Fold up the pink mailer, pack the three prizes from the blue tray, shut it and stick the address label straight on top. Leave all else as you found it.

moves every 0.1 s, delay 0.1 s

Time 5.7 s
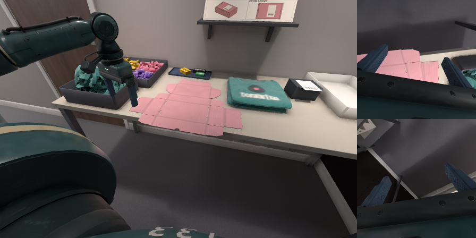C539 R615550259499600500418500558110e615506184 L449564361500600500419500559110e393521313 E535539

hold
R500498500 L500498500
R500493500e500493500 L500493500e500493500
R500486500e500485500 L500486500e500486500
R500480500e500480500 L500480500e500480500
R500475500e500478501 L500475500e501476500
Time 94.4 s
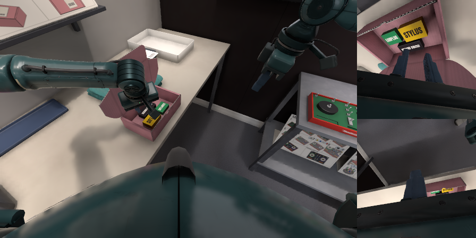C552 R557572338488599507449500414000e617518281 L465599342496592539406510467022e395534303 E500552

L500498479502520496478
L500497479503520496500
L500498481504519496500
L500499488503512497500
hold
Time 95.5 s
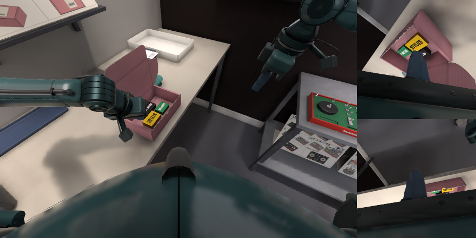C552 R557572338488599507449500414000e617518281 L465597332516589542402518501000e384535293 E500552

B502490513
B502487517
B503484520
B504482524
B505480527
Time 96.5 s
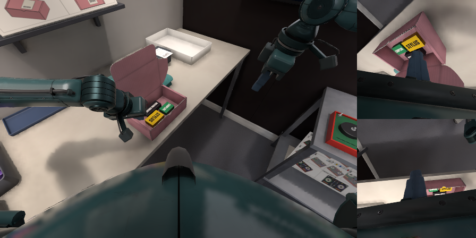C552 R557572338488599507449500414000e617518283 L465597332516589542402518501000e384535291 E500552

B508467544
B508466546
B509464548
B509463550
B509462551
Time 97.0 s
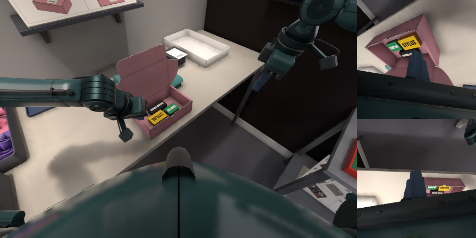C552 R557572338488599507449500414000e618518284 L465597332516589542402518501000e385535291 E500552

B509462551
B510461552
B510461552
B510460553
B510461553
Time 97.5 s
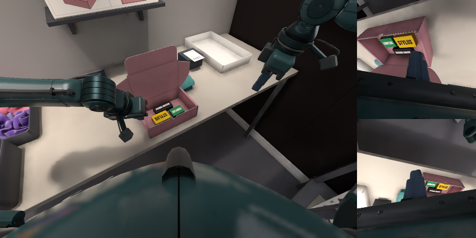C552 R557572338488599507449500414000e618518284 L465597332516589542402518501000e384535291 E500552

B510461553
B509462551
B509462550
B509464548
B509465547
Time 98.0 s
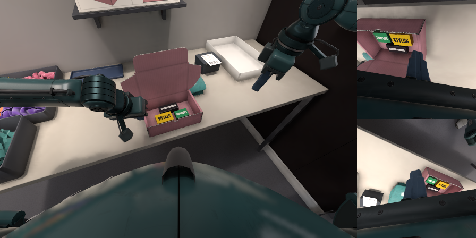C552 R557572338488599507449500414000e618518284 L465597332516589542402518501000e384535291 E500552

B508466546
B508468544
B507469541
B506472537
B506474535
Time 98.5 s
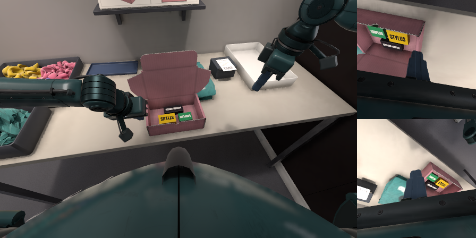C552 R557572338488599507449500414000e617518283 L465597332516589542402518501000e384535291 E500552

B506476532
B505478530
B504480526
B504483522
B503486518
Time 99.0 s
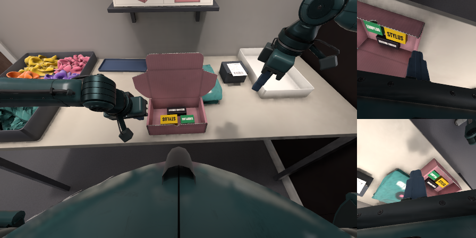C552 R557572338488599507449500414000e617518282 L465597332516589542402518501000e384535292 E500552

B502489515
B502492511
B501495507
hold
hold
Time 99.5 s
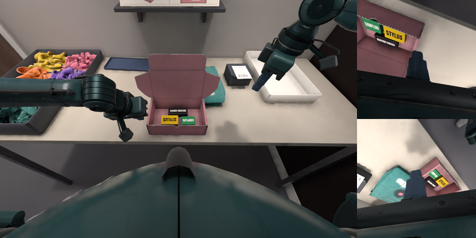C552 R557572338488599507449500414000e617518281 L465597332516589542402518501000e384535293 E500552

hold
hold
hold
R481490504501495498500 L505505512
R461480509502490497500 L510512523
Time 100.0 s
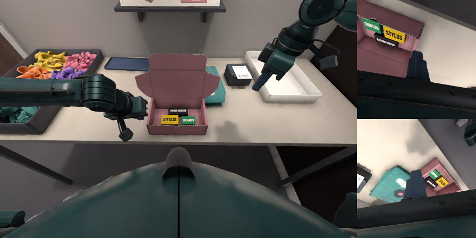C551 R554570339488599507451501413000e615517283 L466598334516589543402518501000e384535294 E500552

R452476512502489496500 L508522520
R453477513502489496500e463480529 L503527510500500501500
R456478518502488496500e459481528 L501519503
R458482526502488497500e456487528
R461487533502489497500e453492526
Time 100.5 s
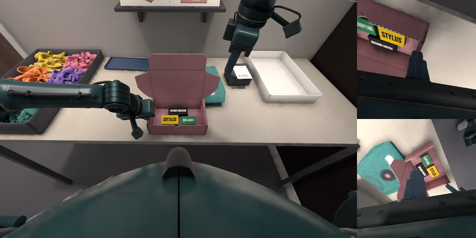C552 R530559349494599508472506404000e594508300 L468607340515589542401517500000e389540298 E500552

R464490537502489496500e450495524
R465491539502489496500e447498521
R465493538502489496500e444501518
R462502530502488496500e445505514
R460510521502489496500e448508510
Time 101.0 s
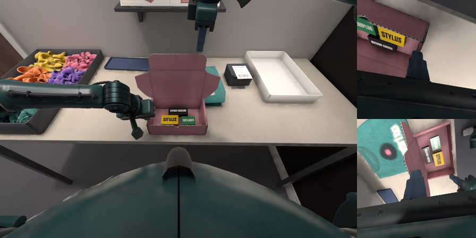C552 R510555367499600509494509401000e565507310 L468607340515589542401517500000e389540297 E500552

R475510511502494498500
R492504504
hold
hold
R500506500 L500507500
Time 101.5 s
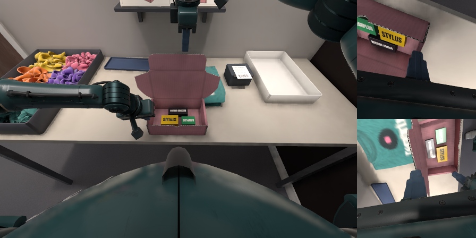C552 R503558370500599510499510401000e557509312 L468607340515589542401517500000e389540297 E500552

R500511498 L501512500
R501511495 L501510500
R501509492 L500506500
R501507485
R500508478
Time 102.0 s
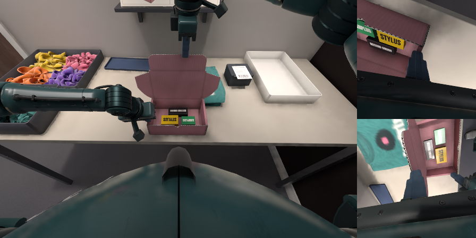C551 R503562368500599511499511401000e560511312 L469610340516589543401517501000e390542298 E500552

R500510475
R500514475e515498497
R501518477498499500500
R501521480
R501524484
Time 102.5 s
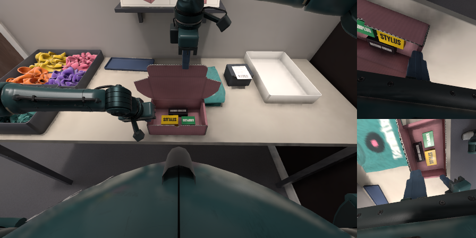C551 R504567353500599511499511401000e569510311 L469610340516589543402517501000e390542298 E500552

R499519486
R499520489
R500521494
R500520498
R500518501
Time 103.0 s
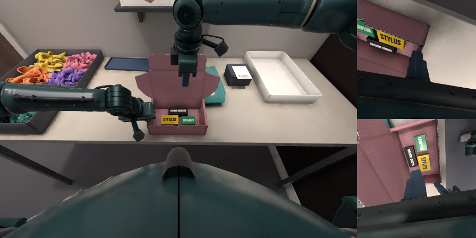C551 R503578348500599511499511401000e572514311 L469610340516589543401517501000e389542298 E500552

R500515503e497504502
R500512505
R500496504
R500479503 L499503500499501500500
R500468506 L496491500499506500500
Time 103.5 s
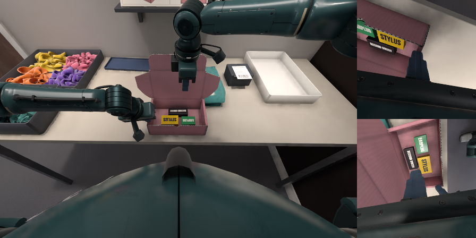C552 R503578350500599511500511401000e571514311 L469610340516589542402517501000e389542298 E500552

R502467511500500500510 L493477501500513500500
R512465513500500499509 L489469506501522500500e481476484
R524466513500500501514 L483471510501529500510
R536477513499499510500e539498487 L480476514502532499508
R544491512498499520510e557513483 L479479516503532498513
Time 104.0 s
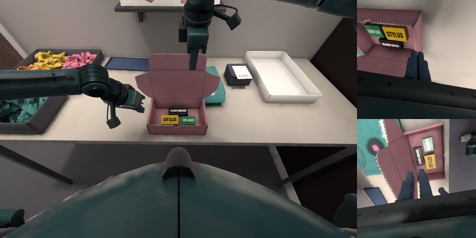C552 R513561356494599510500510401014e578509308 L461597344532589533411517542007e380532288 E500552

R547501511498498524500e561525479 L479480518505532497500
R547506512498498525507e554530477 L479480518506532496512
R540515514498498525500 L482480520508532496500
R534527516498498525508 L487480523510532495507
R525538516498498525500 L496483527511531494500
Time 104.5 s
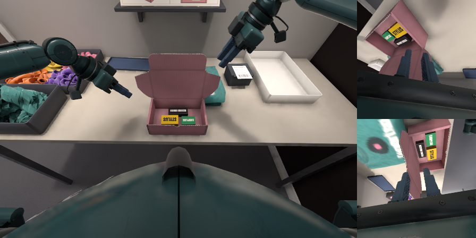C552 R535567363449586505499506400036e604526297 L451586355554582518450514586028e377533284 E500552

R518543516498498525500 L503484530512531493508
R510531511499499517500 L508485531513530492500
R504513505500500507500 L510487530514529491500
L507492520510519494500
L502497508505507497500
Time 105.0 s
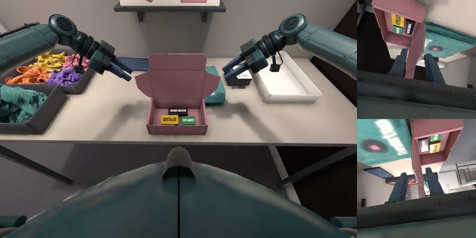C552 R540580367429570503499504400036e606539295 L455579369571571502499498600036e389539297 E500552

hold
L499500500500500500500
Le500494500
hold
hold
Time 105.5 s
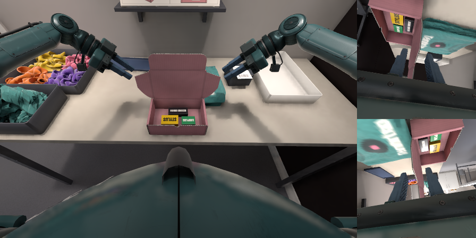C552 R540580367429571503499504400036e606539295 L455578369571570502500497600036e389538298 E500552

R499481497500500493494 L496506487494489505495
R498462495501501486488 L492512475489478508489
R496453494502502483500e495460504 L490513468488473508500
R493457495501502482493 L491513469489473507495
R483465499501501482500 L497515470489472506500
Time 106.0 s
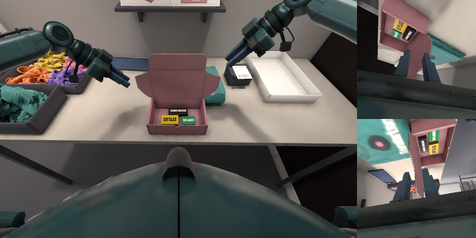C552 R539562366448585506498506400018e604524297 L451583358559579514464510593020e378534286 E500552

R470474502501501483494 L503517471490472506495
R461484505501501483500 L511518475491471505500
R457493507502501483496e451476521 L519518481492470504495
R456498508502502483500e445478519 L524519485493470503500
R456500508502502483494e439483517 L526518486494470503497
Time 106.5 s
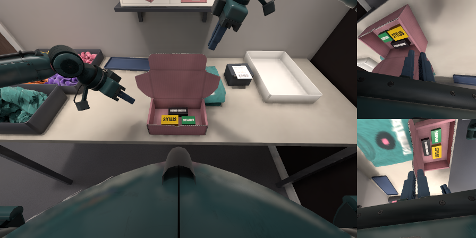C552 R519554368478597509499509400006e580511307 L458593345540587529421517559010e377531285 E500552

R457507507501501483500e436490513 L525518487496469502500
R460513506501501484500 L524520488497468501495
R476509503501501490500 L516526492498469500500
R492503501 L508528497500472500500
L503519499501482500500
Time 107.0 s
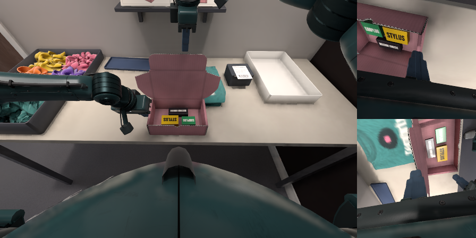C552 R503558371500600510499510400000e556509312 L468606340518589541402517507000e388536297 E500552

hold
hold
hold
hold
hold
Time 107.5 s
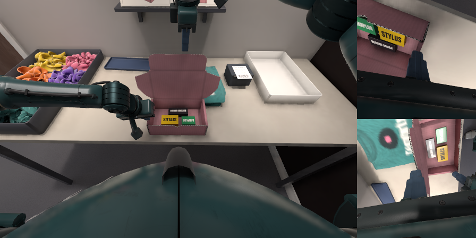C552 R503558371500599510499510401000e556509312 L468607340516589543401517501000e389538298 E500552

R500506499 L501506500
R501511499 L501512499499499500500
R501511497 L501511499
R500509492 L501506500500500500500
R500507484
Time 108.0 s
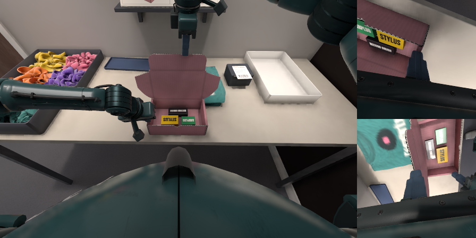C551 R503561369500599511499511401000e559510312 L469610340516589543401517500000e390540299 E500552

R500508476
R500511473
R500515474e516498497
R500518477
R500522480
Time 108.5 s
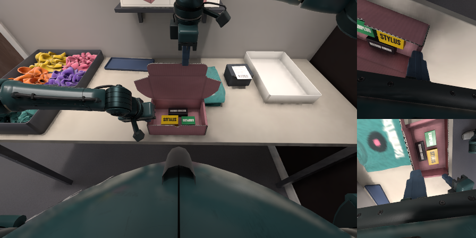C551 R503564356500599512499512401000e568508311 L469610340516589543401517501000e390540299 E500552

R501526484
R501529487
R501528491
R501526495
R501523498
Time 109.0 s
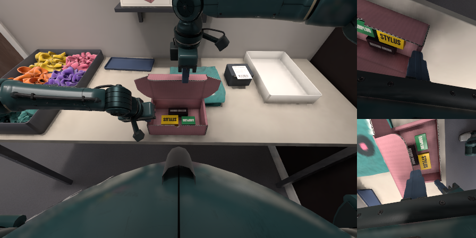C551 R503574349500599511499511401000e571511311 L469610340516589543402517501000e390540299 E500552

R501520502
R501519504e497505502
R501515505e496504502
R501498504e498498500
R501481504 L499503500499501500500
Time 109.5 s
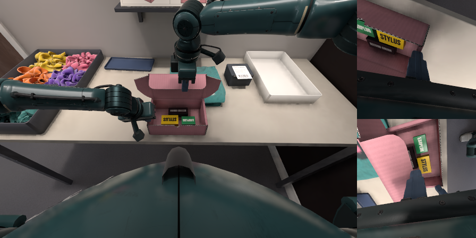C551 R503581349500599511499511401000e571514312 L469610340516589543401517501000e390540298 E500552

R501471508 L497491500499506500500
R502467512500500500510 L493477501499513500500e486482489
R512465513500500500509 L488469506501522500500e479476483
R525466513500500501514 L483471510501529499510
R536478512499499509500 L481476514502532499508
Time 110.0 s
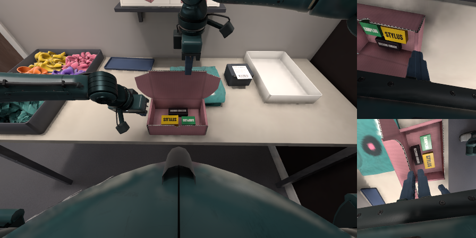C552 R509563355499599510499510401008e573508309 L463599342528589536406517530000e382532291 E500552

R541492511499498519514 L481480516504531498514
R545501511498498524500e559522480 L480481517505531497500
R546504512498498525507 L479480517506531497513
R541513513498498525500 L481480520508532496500
R535526516498498525507 L486481523509532495507
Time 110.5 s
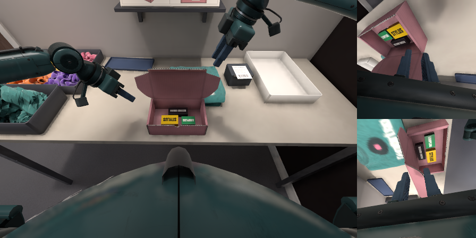C551 R532564361458591506499507400029e601521299 L453588352550584522439516578021e376531284 E500552

R526537517498498525500 L494482527510531494500
R519543517498498525500 L502484530512531493508e517508521
R511532512499499518500 L508486530513530492500e524508528
R504515505 L510486531514529491500
L507491521511520493500
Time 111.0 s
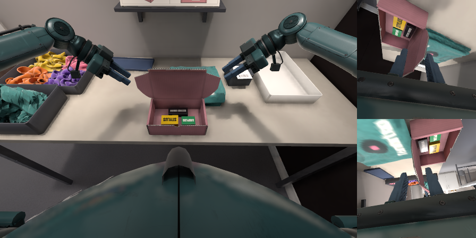C552 R540580367429571503499503400036e606539295 L454579367569572504493501600036e386536295 E500552

L503497508506509497500
hold
hold
hold
hold
L499500501
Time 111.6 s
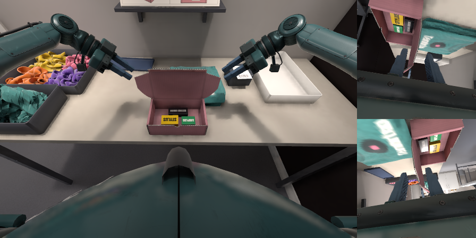C552 R540580367430571503499504400036e606538295 L455579369571570502501496600036e389537297 E500552

hold
L499500501
hold
hold
R485514500500501500488 L514515500500499500488
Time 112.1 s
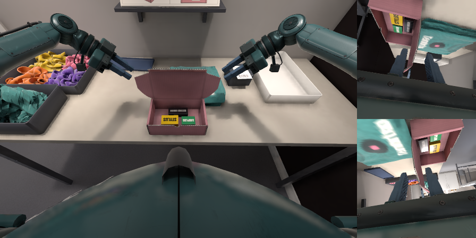C552 R540580367430571503499504400036e606538295 L454579370571570503500496600036e389537298 E500552

R472527500500502501500 L527528501500498500500
R476524500500502501500e493508505 L523524501500498500500
R489512500500501500476 L512512500500499500475
R496503499
L501501500
